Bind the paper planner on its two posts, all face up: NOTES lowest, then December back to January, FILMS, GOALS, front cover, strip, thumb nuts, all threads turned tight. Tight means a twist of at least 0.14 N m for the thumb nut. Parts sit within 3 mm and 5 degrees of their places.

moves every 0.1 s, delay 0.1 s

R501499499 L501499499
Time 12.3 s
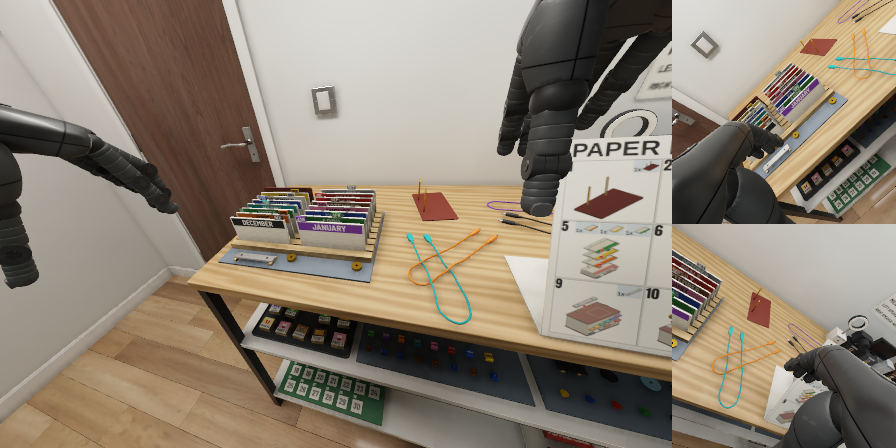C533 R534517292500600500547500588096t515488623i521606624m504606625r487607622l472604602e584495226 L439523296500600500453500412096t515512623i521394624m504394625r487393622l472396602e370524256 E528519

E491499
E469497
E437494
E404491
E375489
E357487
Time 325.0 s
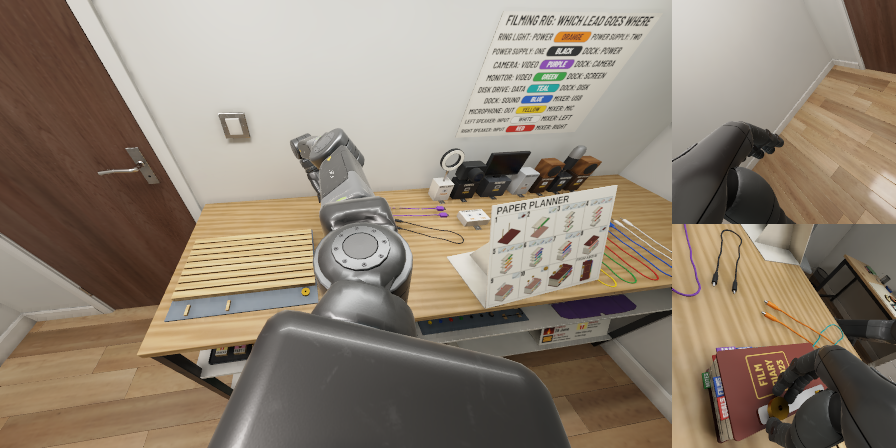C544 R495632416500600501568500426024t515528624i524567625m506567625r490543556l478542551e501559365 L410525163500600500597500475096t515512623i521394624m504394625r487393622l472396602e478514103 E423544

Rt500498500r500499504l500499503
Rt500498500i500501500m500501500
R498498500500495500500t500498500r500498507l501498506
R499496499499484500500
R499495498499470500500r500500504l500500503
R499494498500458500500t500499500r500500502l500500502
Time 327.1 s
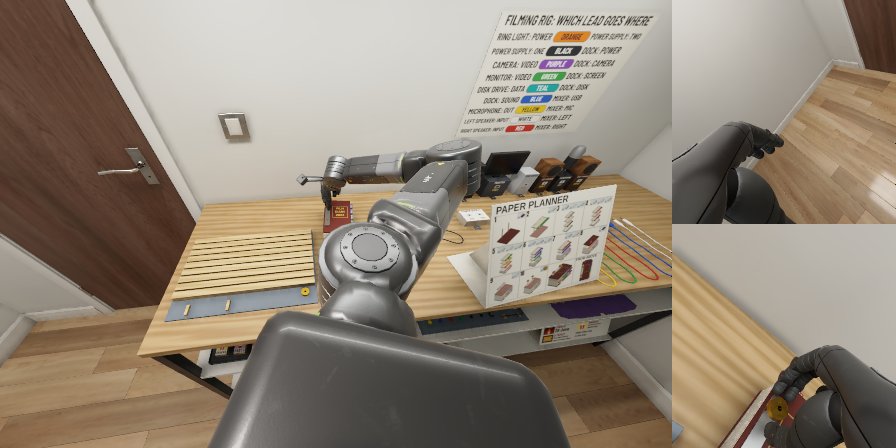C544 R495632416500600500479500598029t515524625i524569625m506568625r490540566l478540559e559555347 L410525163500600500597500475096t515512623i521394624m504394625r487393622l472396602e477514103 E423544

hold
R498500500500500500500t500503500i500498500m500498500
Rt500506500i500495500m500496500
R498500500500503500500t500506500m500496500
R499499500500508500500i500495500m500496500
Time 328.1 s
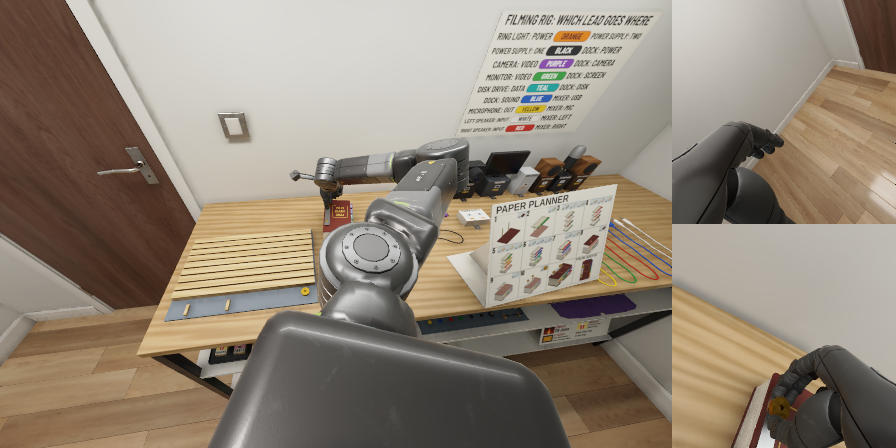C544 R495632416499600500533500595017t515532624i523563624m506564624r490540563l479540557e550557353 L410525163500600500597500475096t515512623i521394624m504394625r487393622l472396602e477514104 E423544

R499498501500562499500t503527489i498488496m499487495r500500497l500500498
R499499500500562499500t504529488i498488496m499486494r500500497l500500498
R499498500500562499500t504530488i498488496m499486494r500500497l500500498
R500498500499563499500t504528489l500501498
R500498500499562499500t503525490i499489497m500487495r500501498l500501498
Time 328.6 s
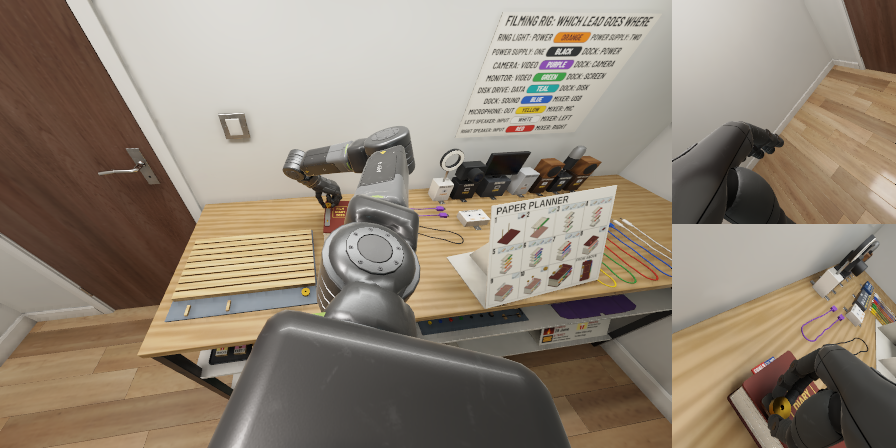C544 R495633416500600500599500516015t515533624i523562624m505563624r490540559l479540554e524555364 L410526163500600500597500475096t515512623i521394624m504394625r487393622l472396602e478514103 E423544

R500498499499560500500t502522492i499491497m500489496r500501498l500501498
R499498499500558500500t502517494i499493498m501492497l500501498
R499498499500548500500t501514495i499495498m501493497r499501499
R498498499500537500500t501512496i499496499m500494498l500501499
R498498499500521500500t501511497r500502499
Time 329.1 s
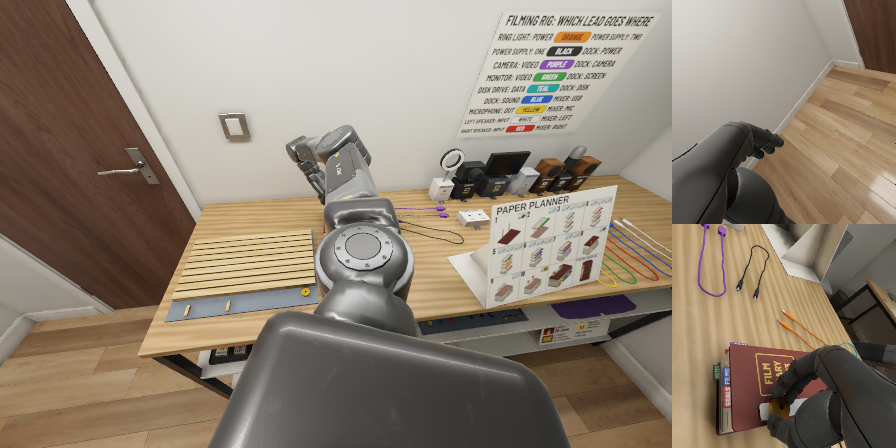C544 R495633416500600500573500432017t515532624i524562625m507564625r490541557l478542551e503559365 L410526163500600500597500475096t515512623i521394624m504394625r487393622l472396602e478514103 E423544

Rt501513496i499495498m499492497
Rt501515495i499493497m500491496
Ri499493498
Rt501518494i499492498m500490496r499501500
Rt501510497i499495499m500494498
Rt500501500i500500499m500499500r500499500
Rt500499500i500501500m500501500r501499500
Rt500498500i500502500m500502500
Rt500498500i500502500m499502500
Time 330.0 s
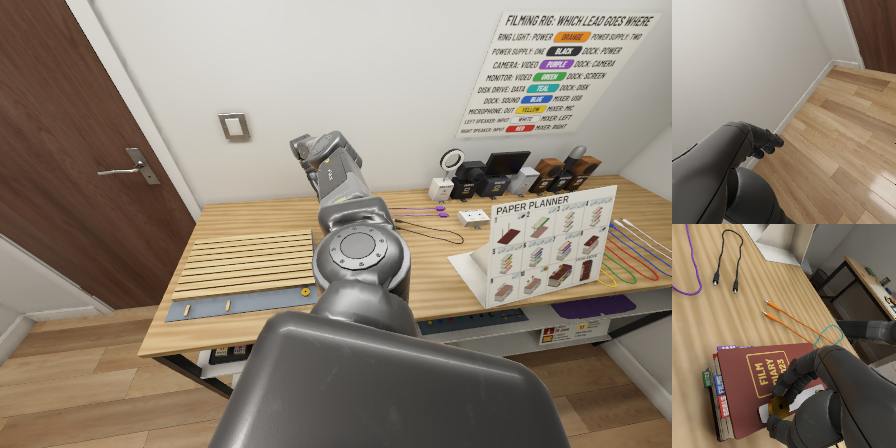C544 R495633416500600500568500427021t515530624i524565625m506566625r491542556l478542551e500560365 L410526163500600500597500475096t515512623i521394624m504394625r487393622l472396602e478514103 E423544

Rt500497500i500502500m499502500
Ri499502500m500502500
Rm500501500
hold
Rt500498500r500500502l500499501
R500498499500495500500r499499504l500498504
R500496499500484500500t500498500i500501500l501497504
R499495499500471500500m501501500r499499506l501499505
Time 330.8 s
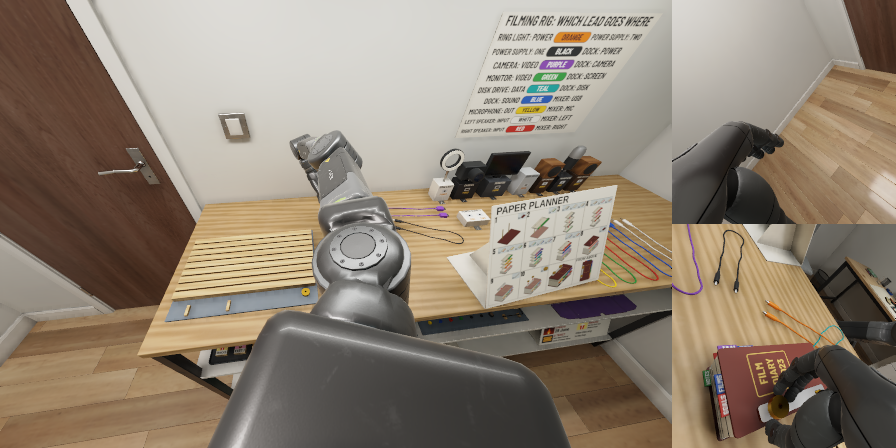C544 R495632416500600500572500431027t515526624i523567625m506568625r490541559l478540553e503558365 L410526163500600500597500475096t515512623i521394624m504394625r487393622l472396602e478514103 E423544

R498494499500458500500r500499505
R499494499500451500500i500501500r500499505l500500503
R499494499501447500500r500500502
R499496498501447500500r500500502l500500502
R498498498501447500500e546506489
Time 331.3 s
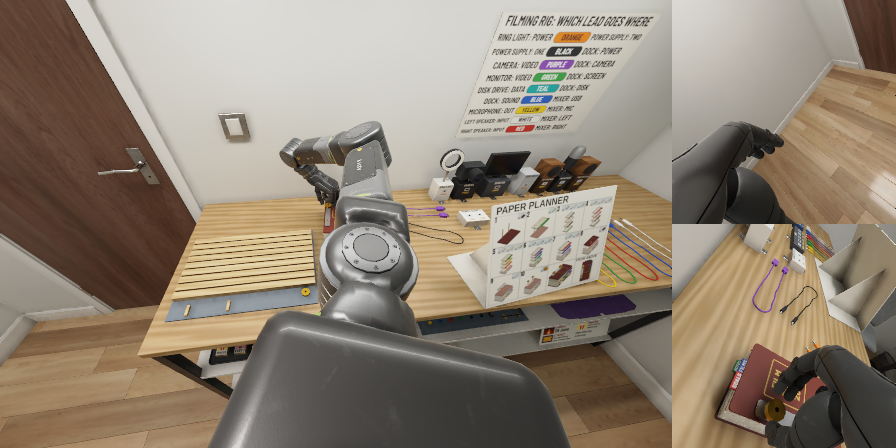C544 R495630416499600500600501502029t515525624i523569625m507569625r490540565l478539558e524555364 L410526163500600500597500475096t515512623i521394624m504394625r487393622l472396602e478514103 E423544

R498499499500448500500
R498499499500448500500
R499499499500448500500e545505481
R499500499501447500500
R499501499501448500500
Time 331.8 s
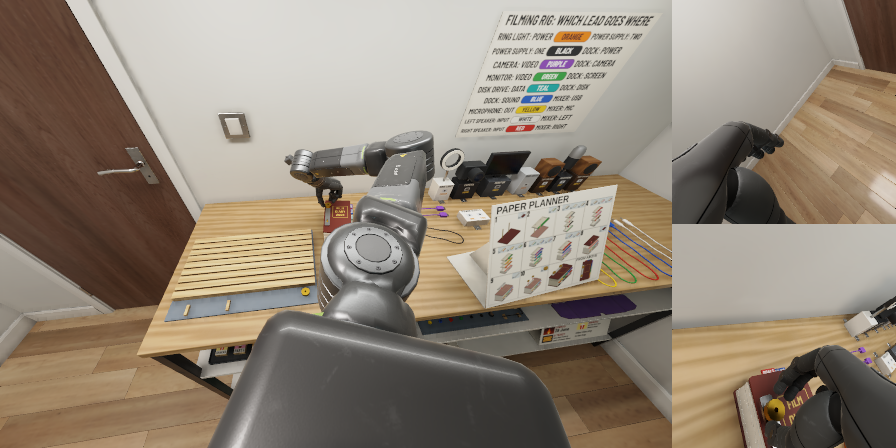C544 R495630416500600499558501581029t515525624i523569625m507569625r490540566l478540559e547557355 L410525163500600500597500475096t515512623i521394624m504394625r487393622l472396602e478514103 E423544

R500503499500448500500e537498477
R500505499500453500500
R500505500500463501500
R499504500500476501500
R500502500500489501500
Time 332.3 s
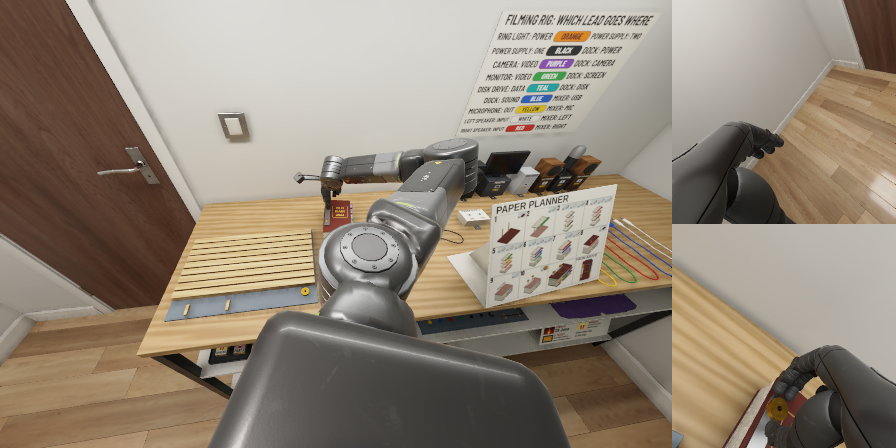C544 R494631416500600500483500599029t515525624i523569625m507569625r490540566l478540559e558554348 L410525163500600500597500475096t515512623i521394624m504394625r487393622l472396602e477514104 E423544

Re504503497
R499499500500500500500
hold
hold
R499499499t500501500m500498500
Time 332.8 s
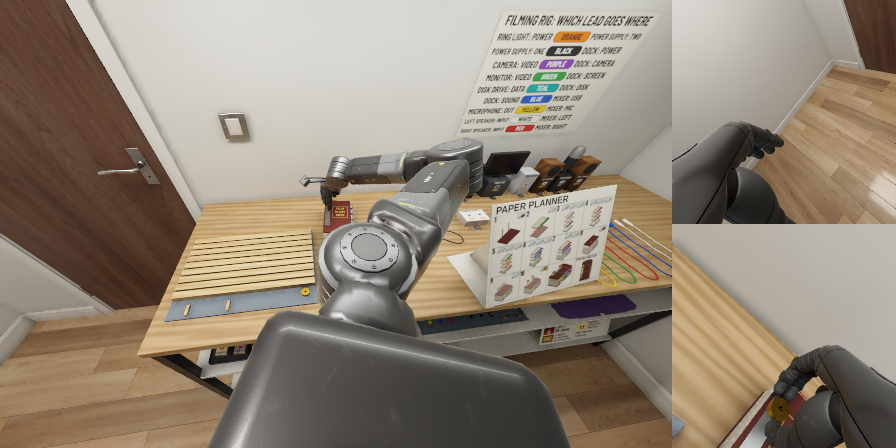C544 R495632416500600500477500597029t515525624i523569625m507569625r490540566l478540559e559555347 L410525163500600500597500475096t515512623i521394624m504394625r487393622l472396602e477514103 E423544

R499499499500501500500t500504500i500497500m500495500
R500499499500504500500
R499499499500509500500m500495500
R498499500500515500500t500503500i500497500
R498500500500523499500t500498500i500497500m500499500
R499500500500538499500t500499500i500499500e479507513
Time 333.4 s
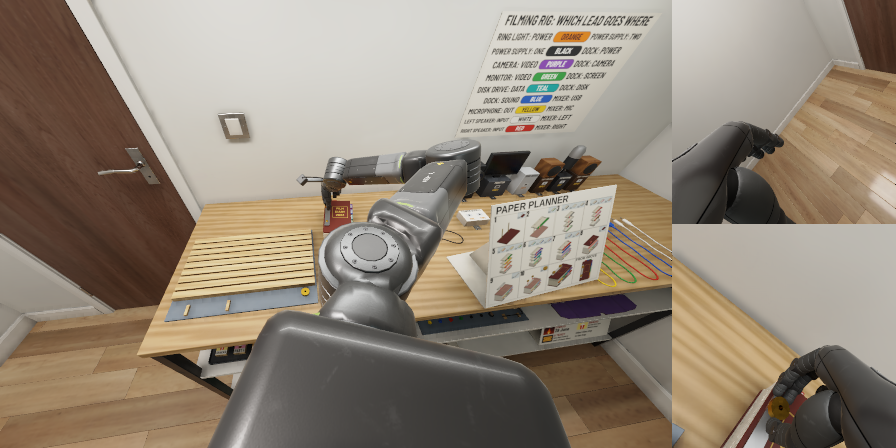C544 R495632416499600500493500600021t515529624i523565625m507564626r490540566l478540559e556556349 L410525163500600500597500475096t515512623i521394624m504394625r487393622l472396602e477514103 E423544

R498500499500553500500t501515496i499495499m499492497r500500498l501500499
R498499500500560500500t503530489i498488496m499484493r500500497l500500498
R498498500500562499500t505537483i498483494m499481491l501500497
R499498500500561499500t505532485i498485494m499483492r500500497
R499498500500562499500t505530488i498486495m499484493r500500497l501501498
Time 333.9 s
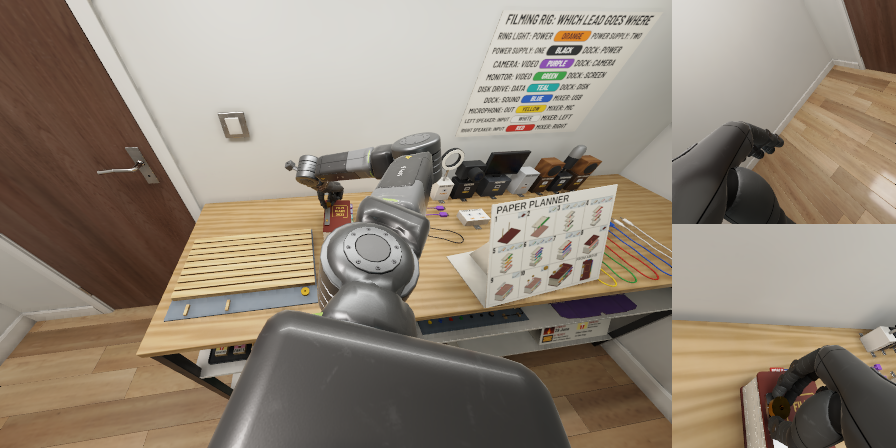C544 R495632416499600500577500564016t514532623i524562625m507562625r490540564l479540557e535555361 L410525163500600500597500475096t515512623i521394624m504394625r487393622l472396602e478513104 E423544

R499498500499562499500t505525490i498488496m499486494l500500498
R499498500499562499500t504521492i499491497m500489495r500500497l500500498e445496511
R499498500500561500500t503516495i499494498m499491497l500500498
R499498500500558500500t502510497i499497499m499494498r500501497l500501498
R499498500500549500500t502508498i499497499m499495498r500501497l500501498
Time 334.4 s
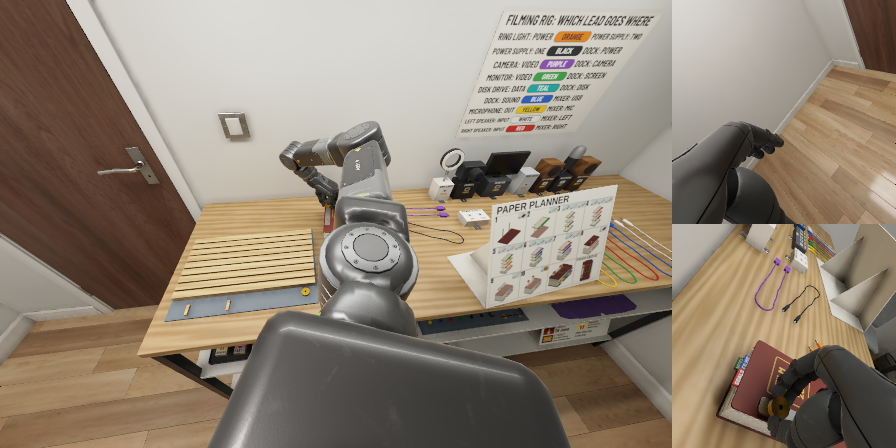C544 R495633416500600500593500464016t515531624i524563625m506562625r490540560l479540554e509556366 L410525163500600500597500475096t515512623i521394624m504394625r487393622l472396602e478514103 E423544

R499498500500537500500t502507498i499498499l500501498
R499498499500521500500t502508498i499496499r500501498
Rt502513497i499493498m500492497l500501499
Rt502517495i499491498m500490496r499502499
Rt502518494i499491497
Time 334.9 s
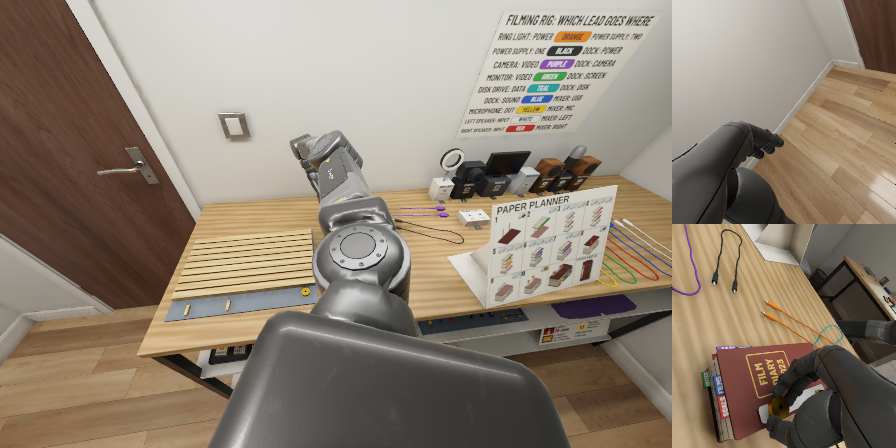C544 R495633416500600500568500427017t515531624i524564625m506562625r490541556l478542551e501560365 L410525163500600500597500475096t515512623i521394624m504394625r487393622l472396602e478514103 E423544

Rt502516494
Rt501514496i499493498m500492497
R499498500t501512496i499494498m500493497
hold
R499497500
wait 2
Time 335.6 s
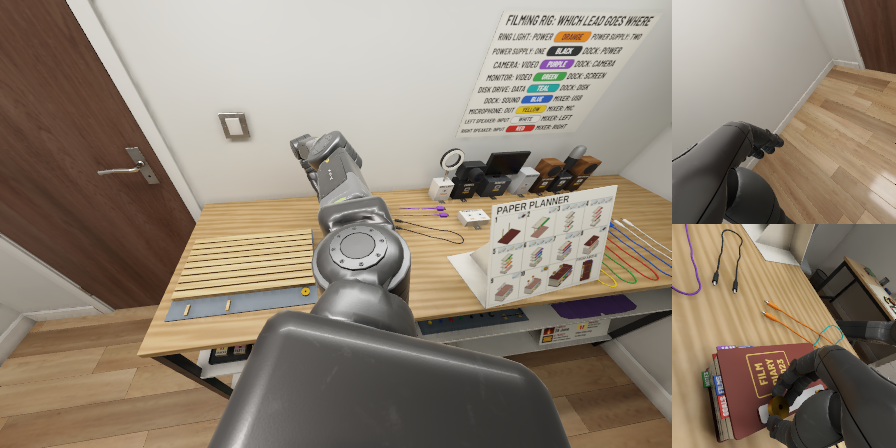C544 R495632416500600500568500427017t515531624i524564625m506562626r490543556l478542551e500560365 L410525163500600500597500475096t515512623i521394624m504394625r487393622l472396602e478514103 E423544

hold
Rt501514496i498493498m500492497
Rt501508498i499496499m500495498
Rt500501500i500499500m500499500
Rt500499500i501501500m500501500
Rt500499500i500502500m500502500
Rt500498500i500502500
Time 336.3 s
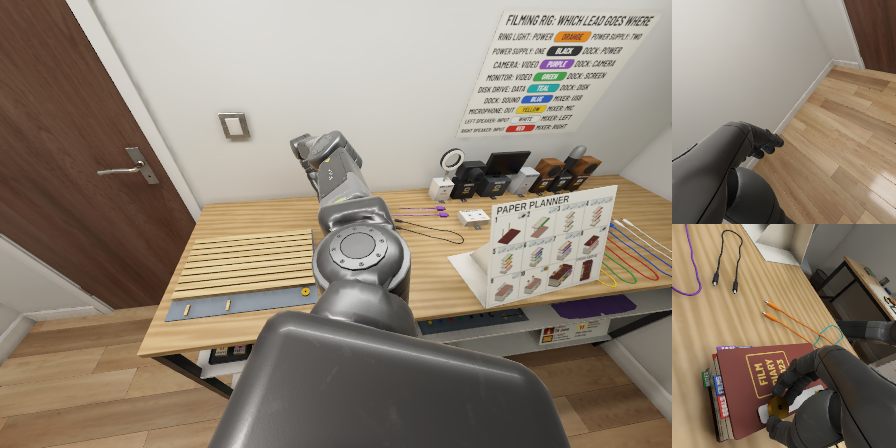C544 R495632416500600500568500427020t515530624i524565625m506564626r490543556l478542551e500560365 L410525163500600500597500475096t515512623i521394624m504394625r487393622l472396602e478514103 E423544

Rt500497500i500503500m500502500
Rt500497500m500503500
Ri500501500
Rm500503499r500499502l500499502
R499499499t500499500r501497503l500499503
R499498499500495500500t500498500i500501500r500498506l501498505
R499496499500484500500r500499504l501499503e514485502
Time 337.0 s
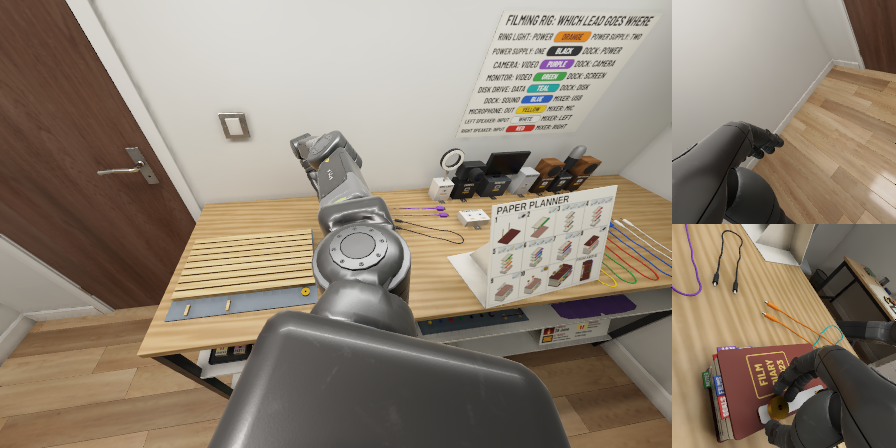C544 R495632416500600500568500427027t515526624i524568625m506569625r490540559l478541553e501560365 L410525163500600500597500475096t515512623i521394624m504394625r487393622l472396602e478514103 E423544

R499495499500471500500r500500503l500500502
R499495498500458500500r500500502l500500502
R499494499500451500500r500500502
R499494499500448500500r500500502
R499496499501448500500r500500502l500500501
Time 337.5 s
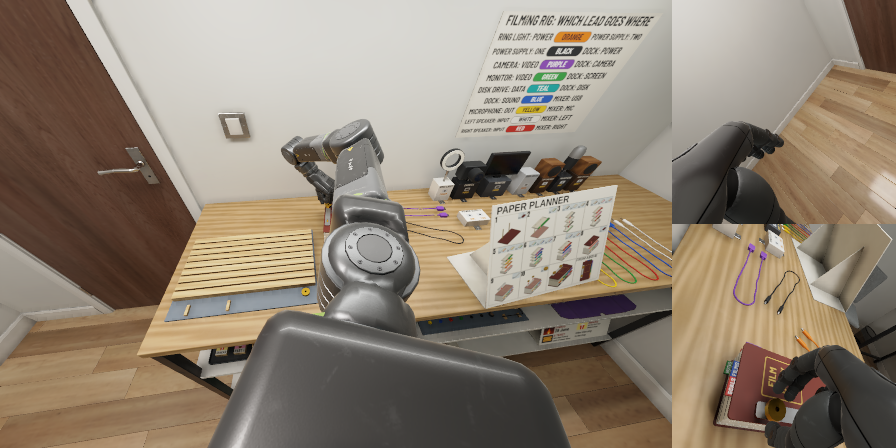C544 R495630416500600499599500483029t515525624i524569625m506569625r490540563l478540557e519554365 L410525163500600500597500475096t515512623i521394624m504394625r487393622l472396602e478514103 E423544

R498498499501447500500r500500502l500500501
R498498499500447500500r500500502
R498499499500447500500
R499499499500448500500l501499501
R499500499501447500500
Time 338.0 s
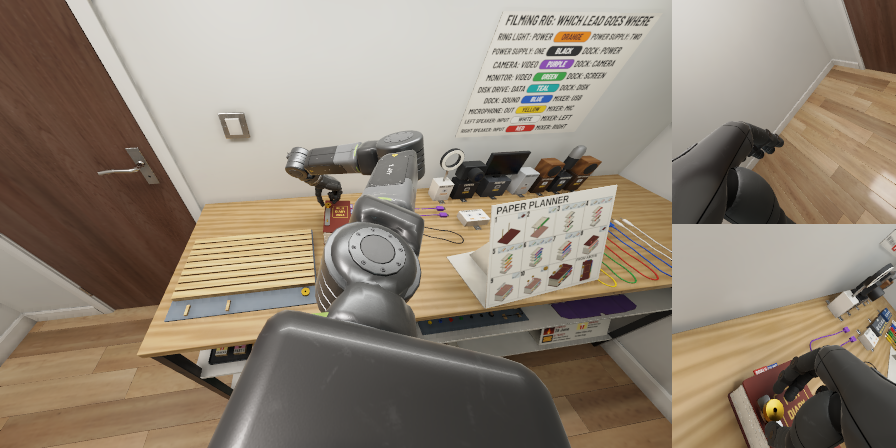C544 R495630416500600500573500569029t515525624i524569625m506569625r490540566l478540558e542557358 L410525163500600500597500475096t515512623i521394624m504394625r487393622l472396602e478514103 E423544

R500501499501447500500e543500476
R500503499500447500500
R500505499500453501500e529498480
R500505500500463501500e518497486
R499504500500476501500
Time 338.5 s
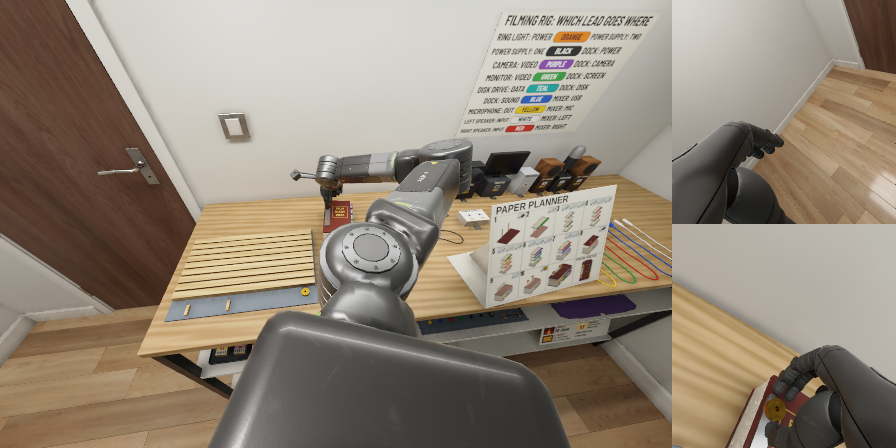C544 R495631416500600500493500600029t515525624i524569625m506569625r490540566l479539559e558556348 L410525163500600500597500475096t515512623i521394624m504394625r487393622l472396602e477514104 E423544

R499502500
R499500500500497500500
hold
hold
hold
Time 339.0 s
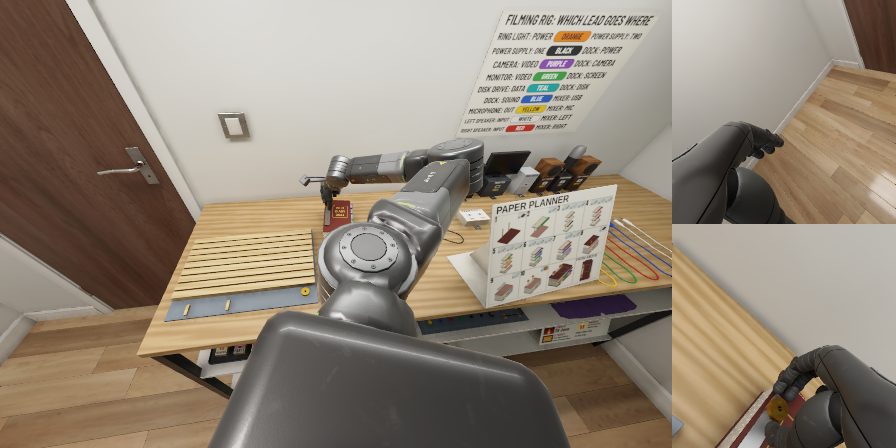C544 R495632416500600500477500597029t515525624i524569625m506569625r490540566l479539559e559555347 L410525163500600500597500475096t515512623i521394624m504394625r487393622l472396602e477514104 E423544

hold
R499500499
R498501499
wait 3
Rt500504500i499496500m500495500
R500498500500501500500
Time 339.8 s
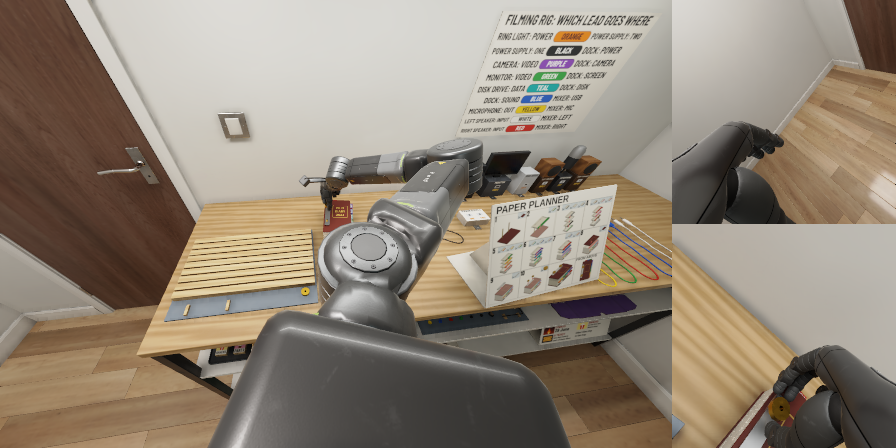C544 R495632416500600500478500597028t515525624i524568625m506568625r490540566l479539559e559555347 L410525163500600500597500475096t515512623i521394624m504394625r487393622l472396602e477514104 E423544

R500498500500504500500t500504500i500496500
R499498500500508500500t500504500i500496500m500497500
R498499499500515500500t501511497i500495499m500495498r500500499
R498499499500523500500t503527490i498488496m500487495r500500497l500500498e492506507
R498500499500538500500t505537482i497482493m499482491
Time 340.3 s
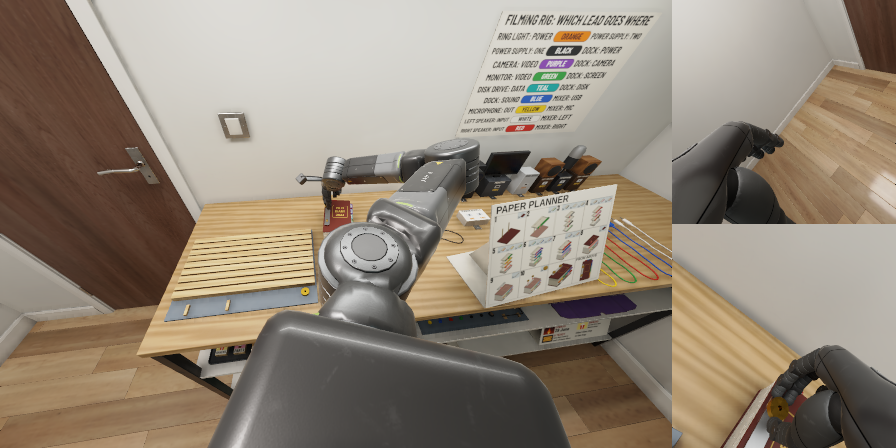C544 R495632416500600500498500600017t514531624i524563625m506563625r490540565l479539559e556556349 L410525163500600500597500475096t515512623i521394624m504394625r487393622l472396602e477514104 E423544

R498499500500553500500t505531486i497485494m499485493r500500497l501500497
R498499501500560499500t505529488r500500497e455502525
R498499501500562499500t504525490i498486495m500487494r500500497l501501498
R499499501499562499500t504522492i499489497m500489496r500500497l500500498
R499499500499563499500t504518494i499491498m500491497r500500497l500500498
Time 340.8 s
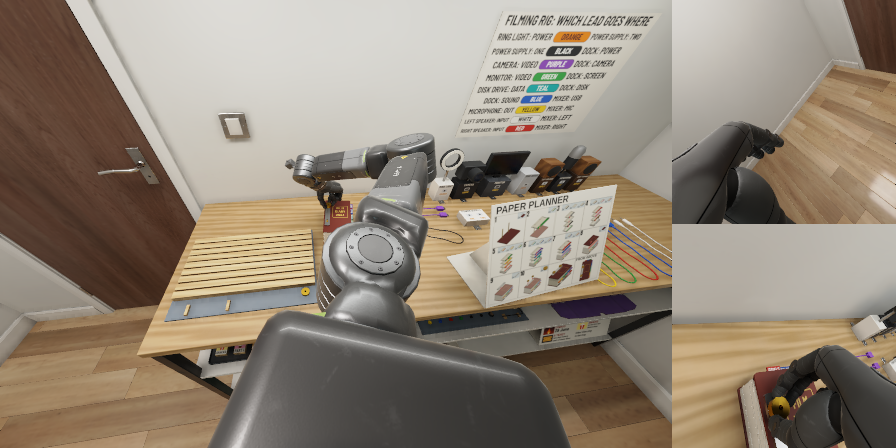C544 R495632416499600500583501555015t514532623i524562625m505562624r490540561l479540555e535556361 L410525163500600500597500475096t515512623i521394624m504394625r487393622l472396602e478514104 E423544

R499499500500562499500t504515495i498493498m500493497l500500498
R500499500500562499500t503511497i498495498m501494498r500501497l500501498
R500499500500561500500t503508498i499496498m501496498l500501498
R499498500499559500500t502507499i499496499m500496499l500501498e447504503
R499498500500549500500t502510498i499495499r500501499
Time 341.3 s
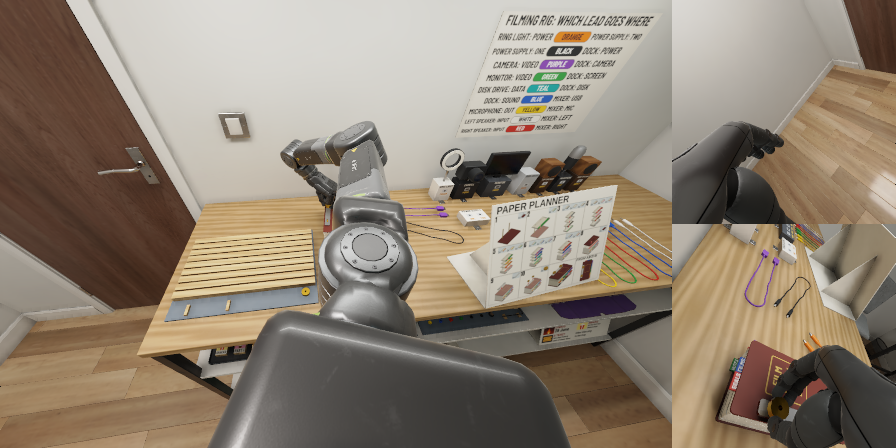C544 R495632416500600500589500454017t515530624i524562625m506562625r490540557l478541552e509555366 L410525163500600500597500475096t515512623i521394624m504394625r487393622l472396602e478514103 E423544

R498498501500536500500t502515496i499494499m500494498l500501499
R499499500500521501500t502512496i499493498r499501499
Rt503510497i499495498m500494498r499501499
Rt502507498i499496498m500495498r499502499
Rt502506498m500496498
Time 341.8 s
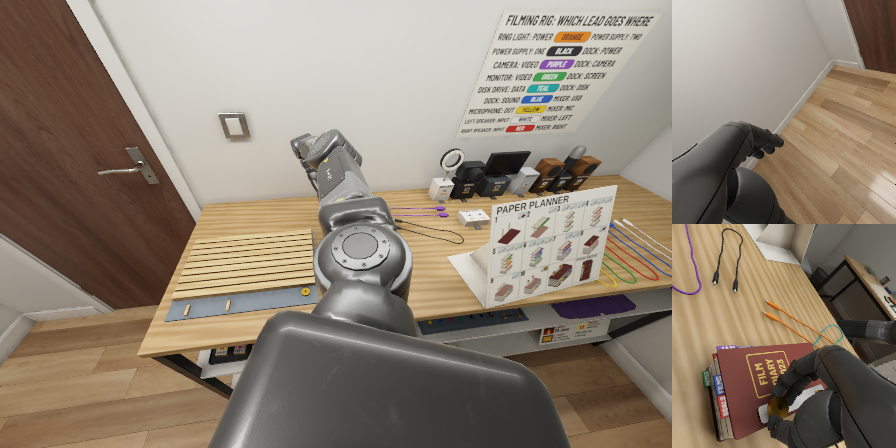C544 R495632416499600500568500427017t515531624i524563625m506563625r490542556l478542551e500559365 L410525163500600500597500475096t515512623i521394624m504394625r487393622l472396602e478514103 E423544

Rt502508498i499495499m500495498
Rt502511496i499493498m500493497
Rt502511497
Rt501504499i499498499m500497499
Rt500499500i500501500m500501500
Rt500498500i500502500m500502500
Rt500498500i500502500m500502500
Rt500497500i500503500m500502500
Rt500497500i500503500m500503500
Ri500502500m500503500
R498499499500499499500i499500500
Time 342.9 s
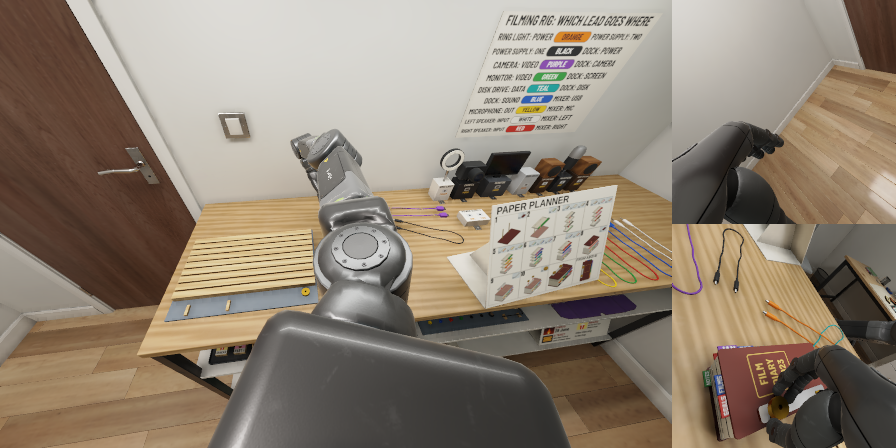C544 R495632416499600500568501427025t514527624i524568625m506567625r490543556l478542551e500559365 L410525163500600500597500475096t515512623i521394624m504394625r487393622l472396602e478514103 E423544

R498497499500490499500t500498500i499500500r500499502l500499501
R499495499500478500500i500501500r500498506l501498505
R500495498500464500500r500499504l500498504
R500495498500453500500r501497504l501498504
R499494499500448500500r500499505l501498503
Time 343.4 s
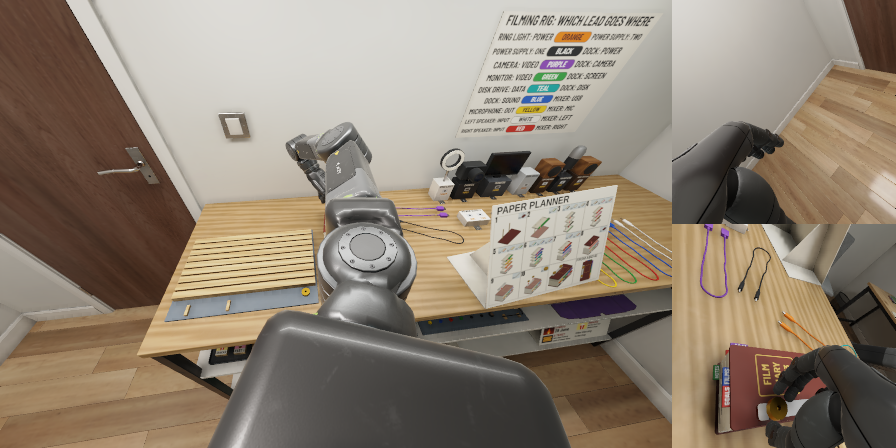C544 R495631416500600500590500456029t514525624i524569625m506569625r490541561l478540555e512554366 L410525163500600500597500475096t515512623i521394624m504394625r487393622l472396602e478514103 E423544

R498494499501447500500l501499503
R498497499501447500500
R498498499501447500500
R499499499500448500500r500500501l500501501
R499499499500447500500
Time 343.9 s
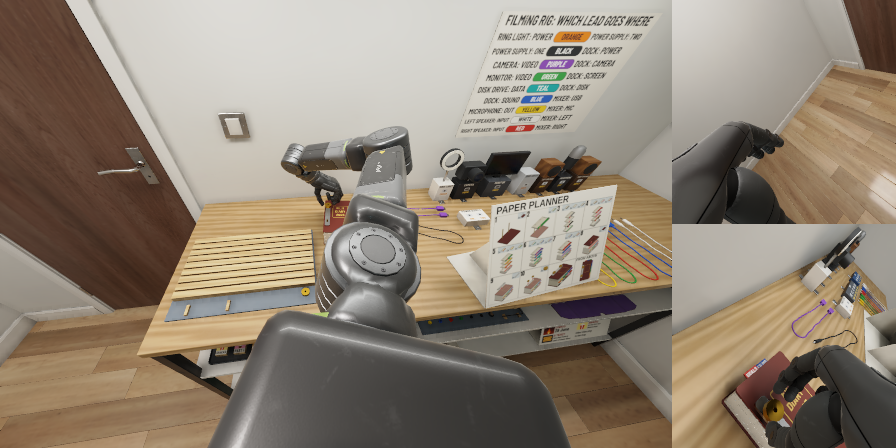C544 R495630416500600500589500546029t514525624i524569625m506569625r490540565l479538558e536556360 L410525163500600500597500475096t515512623i521394624m504394625r487393622l472396602e478514103 E423544

R499500499500447500500
R499500499501447500500e544501477
R499502499501448500500
R500504499500449500500e534499477
R500505500500458501500e524498483
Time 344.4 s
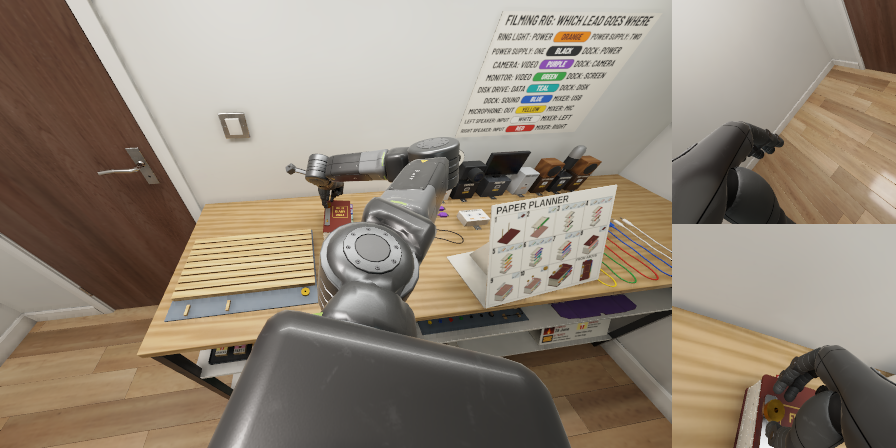C544 R495630416500600500516500599029t514525624i524569625m506569625r490540566l479539559e555556350 L410525163500600500597500475096t515512623i521394624m504394625r487393622l472396602e477514103 E423544

R500505500500469501500e514496489
R499504500500483501500e508497494
hold
hold
R500499500500500500500
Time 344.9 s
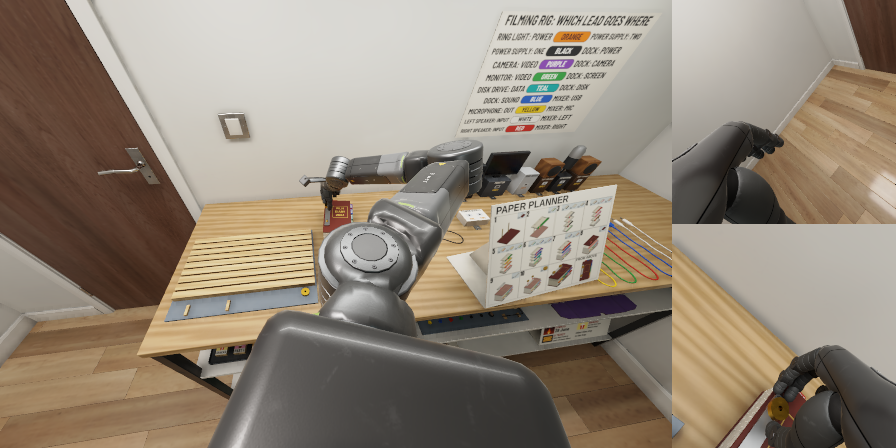C544 R495632416500600500477500597029t514525624i524569625m506569625r490540566l479539559e559555347 L410525163500600500597500475096t515512623i521394624m504394625r487393622l472396602e477514103 E423544

hold
hold
Rt501503500i500496500m500495500
R498500499500501499500
R498500499500504499500t501503501m500495500
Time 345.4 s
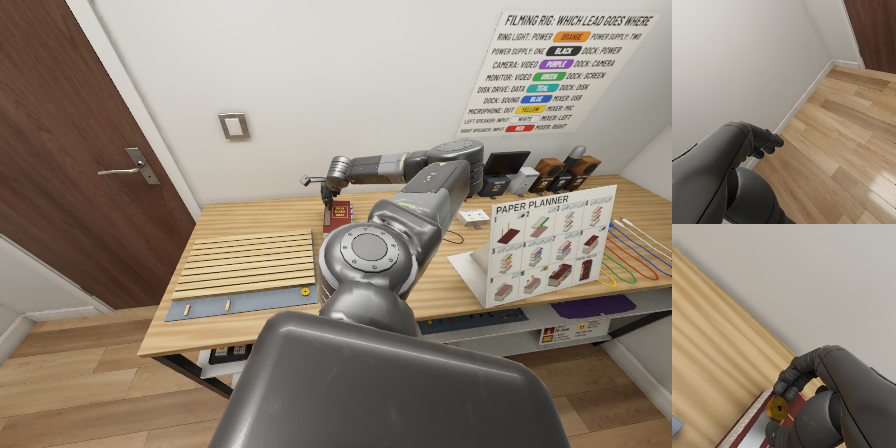C544 R495632416500600500477500597028t514526624i524568625m506568625r490540566l479539559e559555347 L410525163500600500597500475096t515512623i521394624m504394625r487393622l472396602e477514103 E423544

R498499499500509500500t500503501i500496501m500497500
R499499499500516500500t500503500i500497500
R499499499500523500500t501507498i499497499m500496498
R498500499500538500500t502521493i498492497m500489495r500500497l500500498e479507513
R498500500500552500500t503523491i498490496m500487494l501500497
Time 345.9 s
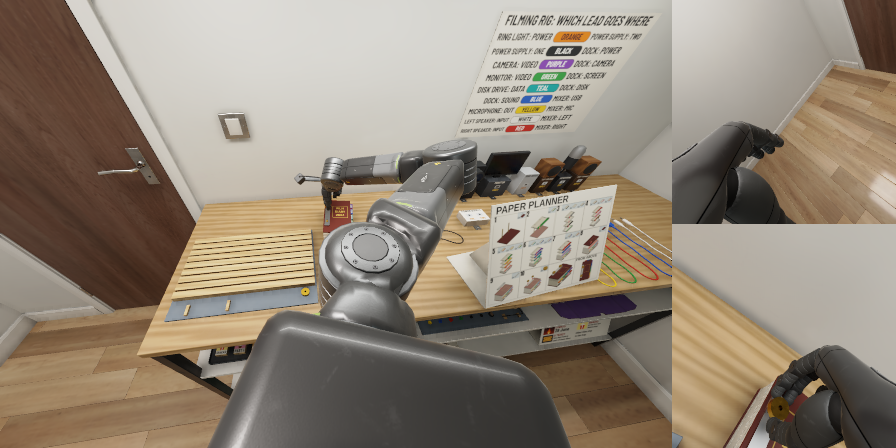C544 R495633416500600500504500600018t515530624i524563625m506564625r490540566l479539559e554557351 L410525163500600500597500475096t515512623i521394624m504394625r487393622l472396602e477514103 E423544

R498499500500560499500r500500497
R498498500500561499500t503523491i498488496m499486494r500500497l501501497e449499525
R498498500500562499500t503521493i498489497m499487495r500500497
R499498500500562499500i498490497l500501498
R499498500499561499500t503519493i499491497m500489495r500501497l500500498
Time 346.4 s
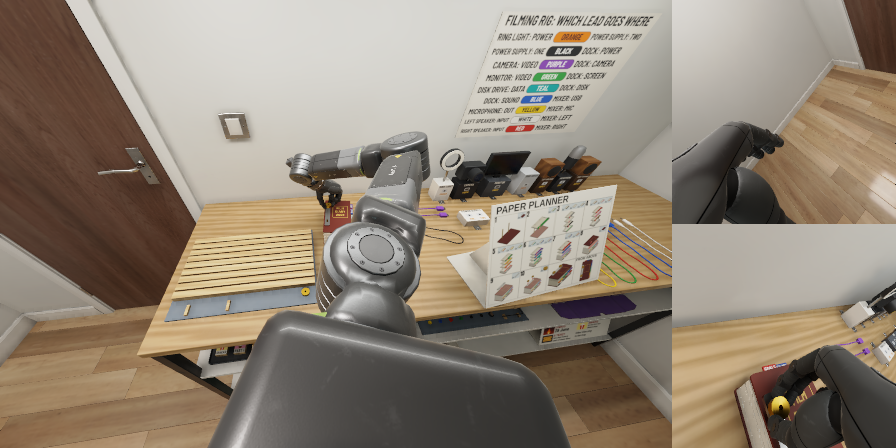C544 R495633416500600500589500546016t514532624i523562625m506562625r490540561l479540555e530556362 L410525163500600500597500475096t515512623i521394624m504394625r487393622l472396602e478514103 E423544

R499498500499561500500t503516495i499493498m500491497l500501498
R499498500500560500500t502513496i499495498m500492497r500501497l500501498
R499498500500558500500t502510497i499497499m500494498l500501498
R499498500500548500500t502508498i499497499m500494498r500501498
R498498500500537500500l500501499
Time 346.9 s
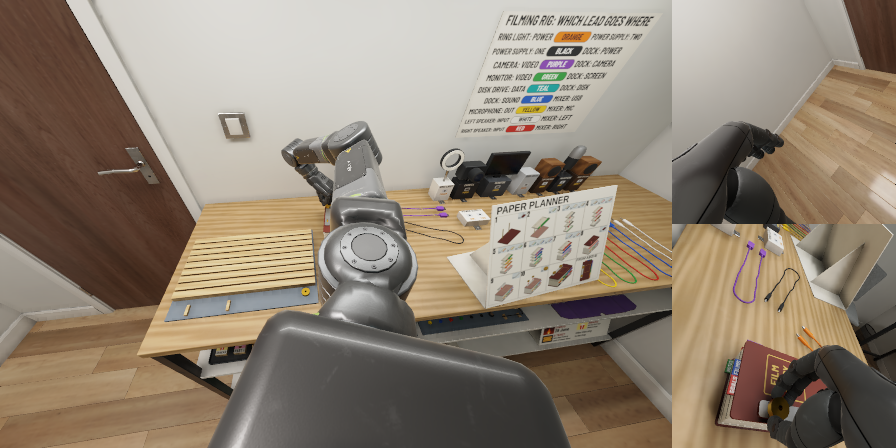C544 R495633416500600500585500447017t515531624i524562625m506563625r490541557l478541552e505557366 L410525163500600500597500475096t515512623i521394624m504394625r487393622l472396602e478514103 E423544

R498498500500522500500t502510498i499496499m500493497r500501499
Rr500501499
Rr500502499
Rt501508497m500493497
Rt501506498i499497499m500494498
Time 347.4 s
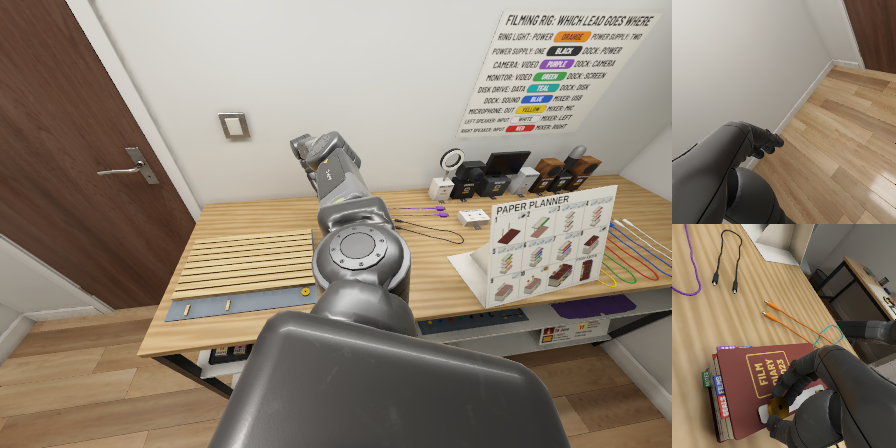C544 R495632416500600500568500427018t515531624i524563626m506563626r490543556l478542551e499560365 L410525163500600500597500475096t515512623i521394624m504394625r487393622l472396602e478514103 E423544

Rt501504499i500498500m500496499
Rt500501500i500499500m500499500r500499500
Rt500499500i500501500m500501500
R499499499t500499500m500501499
Rt500498500i500502499m500502499
Rt500497500i500503500m500502500
Rt500496500i500505500m500505500r500499502l500499502
Rm500503500r500499503
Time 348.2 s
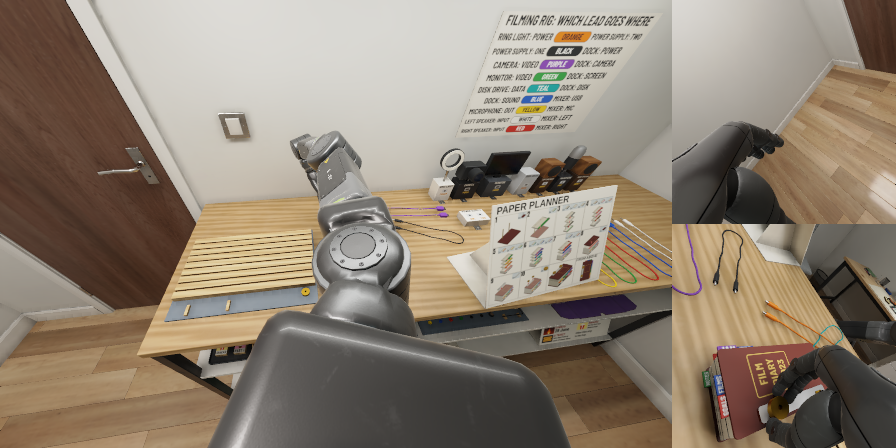C544 R495633416500600500568500427025t515527624i524567625m506567626r490542556l478542551e500560365 L410525163500600500597500475096t515512623i521394624m504394625r487393622l472396602e478514103 E423544

Ri500502500r500498507l501498506
Rt500499500l500499503
R499498499500496500500l501498504
R499496499500485500500r500501503l501499503
R499495499500472500500r500500502l501499503
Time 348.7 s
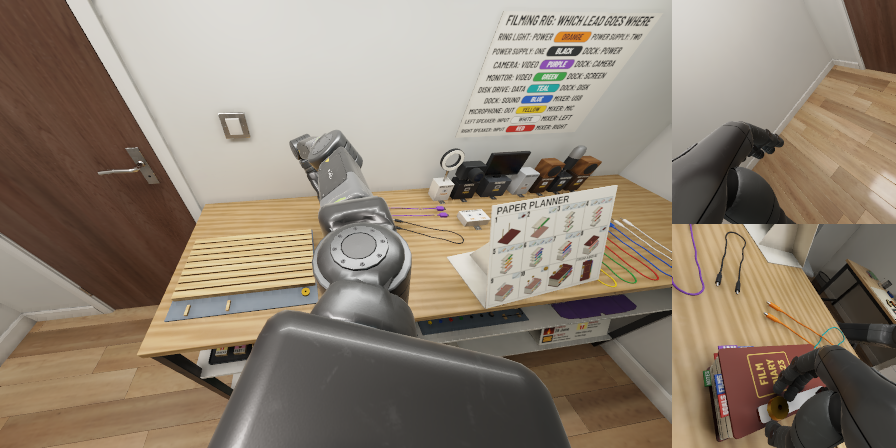C544 R495632416500600500571500430029t515525624i524569625m506569626r490540563l478539557e501560365 L410525163500600500597500475096t515512623i521394624m504394625r487393622l472396602e478514103 E423544

R499494499500460500500r500500502
R499494499500451500500r500500502l500500501
R499494499500448500500
R498496499501447500500
R498497499501448500500
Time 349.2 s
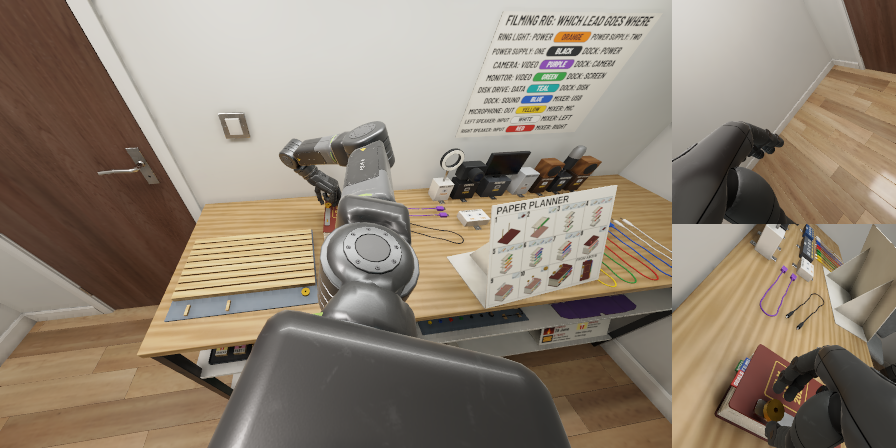C544 R495630416500600500600500509029t515525624i524569625m506569626r491541566l479539559e524555364 L410525163500600500597500475096t515512623i521394624m504394625r487393622l472396602e478514103 E423544

R498498499500448500500e545506487
R499499499500448500500
R499500498500447500500
R499500498500447500500e546503478
R499501499500448500500
